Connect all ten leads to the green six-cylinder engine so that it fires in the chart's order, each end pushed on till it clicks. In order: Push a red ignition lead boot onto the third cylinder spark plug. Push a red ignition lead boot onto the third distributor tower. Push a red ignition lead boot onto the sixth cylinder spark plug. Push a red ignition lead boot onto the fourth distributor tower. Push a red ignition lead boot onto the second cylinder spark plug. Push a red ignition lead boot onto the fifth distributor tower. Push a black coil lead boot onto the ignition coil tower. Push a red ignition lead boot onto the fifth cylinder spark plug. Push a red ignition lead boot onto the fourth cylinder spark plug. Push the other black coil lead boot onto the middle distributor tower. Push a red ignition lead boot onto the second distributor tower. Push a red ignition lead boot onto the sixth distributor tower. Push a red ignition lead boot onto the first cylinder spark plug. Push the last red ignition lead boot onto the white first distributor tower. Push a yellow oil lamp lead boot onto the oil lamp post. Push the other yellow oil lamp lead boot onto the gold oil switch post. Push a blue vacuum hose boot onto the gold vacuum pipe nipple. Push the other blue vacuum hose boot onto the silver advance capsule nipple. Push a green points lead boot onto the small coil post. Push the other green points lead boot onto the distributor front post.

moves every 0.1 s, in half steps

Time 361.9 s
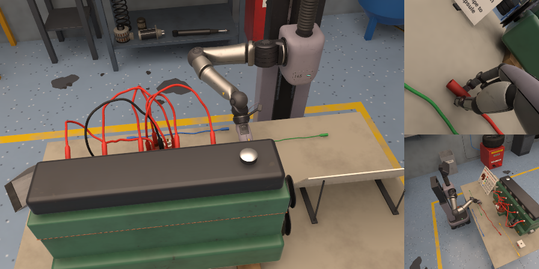C547 R537774491506600500513500401000t518529606i519553606m505529564r489566602e490723576

Rt500499499
Rt500503499
Rt501507499
Rt501506500
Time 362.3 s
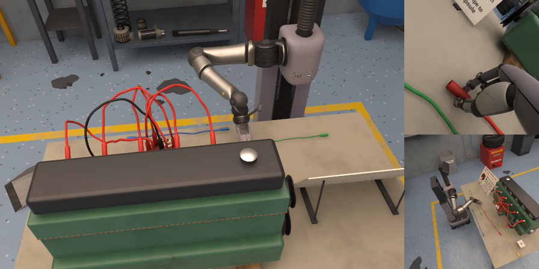C547 R537774491506600500513500401000t518528606i519552606m505529564r489566602e490723576

Rt501504500
hold
R500500500502500489500t501506499
R497496500503500473500t501507499
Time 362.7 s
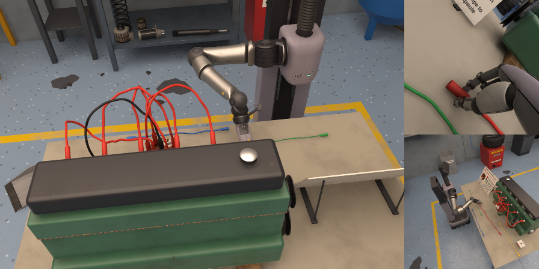C547 R537773491508600501513500401000t517529606i519552606m505529564r489566602e490723576

R494492500505500459500t501509498
R493488499506500452500t501511497
R494486497506500449500t501512496
R494484497506500446500t501513495
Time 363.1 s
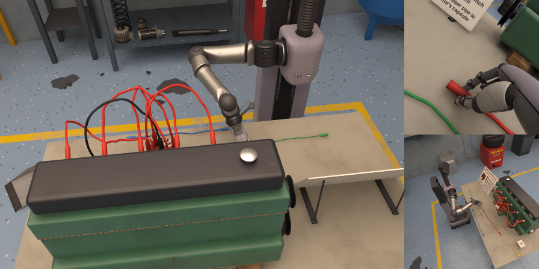C547 R537772491532595505513500401000t518532606i519554607m505529564r489566602e491724581

R493486496506502446500
R493486496506502446500
R494488497506502449500t501509497
R496488499506500449500
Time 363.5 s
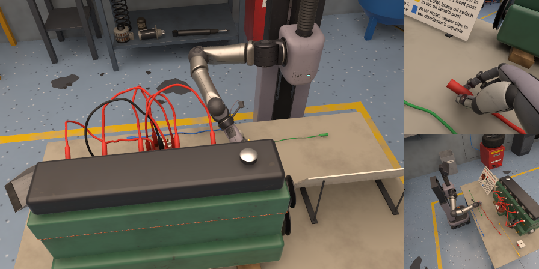C547 R537770491557582507513500401000t518533605i519556607m505529564r489566602e491726582

R496488499507500447500
R497488500506500446500
R499488499506500446500
R499490499506500446500
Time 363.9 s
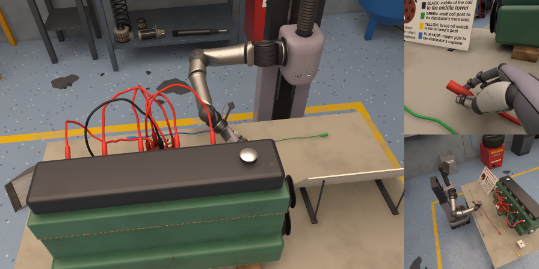C547 R536768491578562510513499401000t518533605i519556607m505529564r489566602e491729582

R499490499507500447500
R499490499506500449500
R499492499505502462500
R499494499503502476500
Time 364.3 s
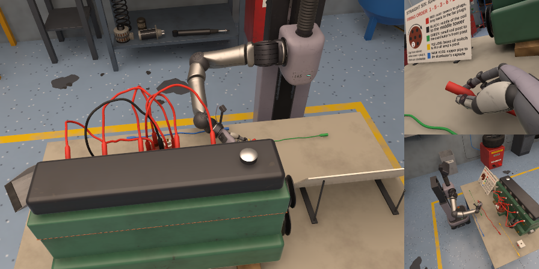C547 R537766491591540511513499401000t518533605i519556607m505529564r489566602e492731581

R500498500
hold
hold
hold
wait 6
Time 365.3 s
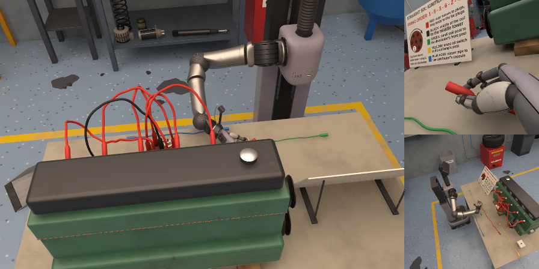C547 R536766491592537511512499401000t518533605i519556607m505529564r489566602e492732581

R501500501t500497501r500496500
Rt499495502r498496501
Rt499494502r499492498
Rt500499500r499492498
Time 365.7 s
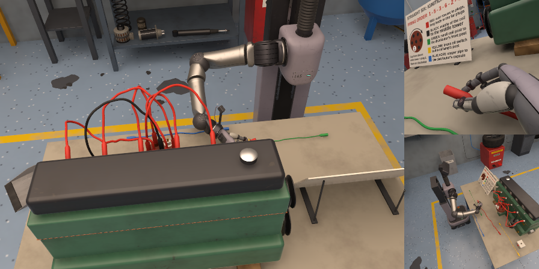C547 R536766491592537511512499401001t517526607i519550606m505529564r488560602e492732581

R503498500t501505499r500492498
Rt502510497r501492498
Rt502512496r501492497
Rt502513496r501493497
